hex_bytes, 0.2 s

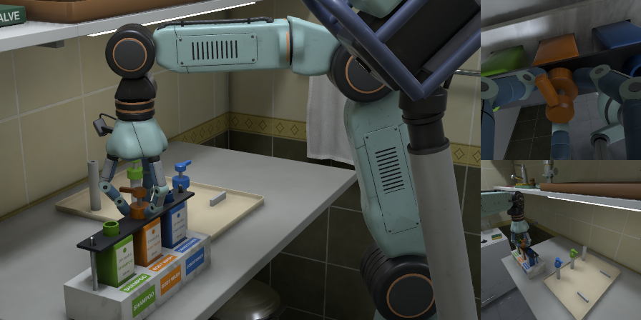R -161 425 1018, 0 100 0, 95 0 32, 28, tips 0 -22 145, 19 10 145, -19 11 145. Base. Camera 1428, 0 32 95, 100 0 0

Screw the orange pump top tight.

800800800800800800CDD80079D81886681D81C7B385281F800800800
